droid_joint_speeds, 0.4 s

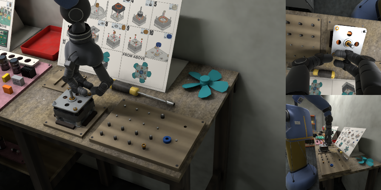R joints 119 15 -120 112 -60 18 35, 665 24 62, 0 -1 -100, -86 50 0, 2, tips 0 -13 159, 15 13 162, -15 11 160. Torso joints 574. Camera 787 -917 766, 2 79 -62, 99 -9 -7

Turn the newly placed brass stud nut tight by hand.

[-0.06, 0.03, 0.08, -0.02, -0.09, -0.02, 0.64, 1.00, 0.000, 0.010, -0.010, 0.000, -0.010, -0.009, 0.000, -0.010, -0.007, -0.001]
